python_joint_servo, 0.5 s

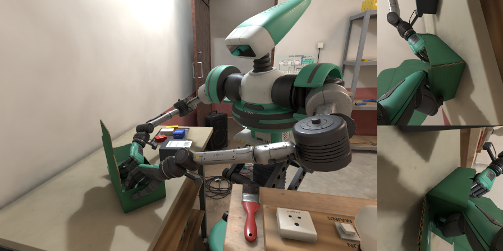R joints 22 63 -24 107 75 -34 -93, 574 -284 21, 80 -15 -57, 5 98 -19, 0, tips 16 43 122, 16 55 125, 3 50 125, -12 47 120, -28 49 109. L joints 92 26 -103 92 35 -20 -12, 604 -78 48, 78 -11 -62, 13 99 0, 7, tips 11 -42 120, 21 -65 124, 4 -64 124, -13 -61 121, -27 -64 109. Torso joints 191. Base. Camera 781 479 456, -56 -77 -31, -80 60 -6
right.servo_j([0.384, 1.100, -0.410, 1.872, 1.307, -0.600, -1.619])
right.gripper.move(0.000)
right.move_thumb(0.016, 0.043, 0.122)
right.move_index(0.016, 0.055, 0.125)
right.move_middle(0.003, 0.050, 0.125)
right.move_ring(-0.012, 0.047, 0.120)
right.move_little(-0.028, 0.049, 0.109)
left.servo_j([1.605, 0.460, -1.792, 1.612, 0.609, -0.355, -0.210])
left.gripper.move(0.007)
left.move_thumb(0.011, -0.042, 0.120)
left.move_index(0.021, -0.065, 0.124)
left.move_middle(0.004, -0.064, 0.124)
left.move_ring(-0.013, -0.061, 0.121)
left.move_little(-0.027, -0.064, 0.109)
torso.move(0.191)
base.move(0.000, 0.000, 0.000)

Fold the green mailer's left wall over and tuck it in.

right.servo_j([0.377, 1.085, -0.421, 1.852, 1.319, -0.583, -1.657])
right.move_thumb(0.019, 0.072, 0.107)
right.move_index(0.020, 0.036, 0.117)
right.move_middle(0.005, 0.040, 0.120)
left.servo_j([1.482, 0.467, -1.701, 1.610, 0.404, -0.389, -0.179])
left.gripper.move(0.000)
left.move_thumb(0.019, -0.063, 0.110)
left.move_index(0.020, -0.048, 0.119)
left.move_middle(0.005, -0.056, 0.121)
left.move_ring(-0.012, -0.058, 0.120)
torso.move(0.190)
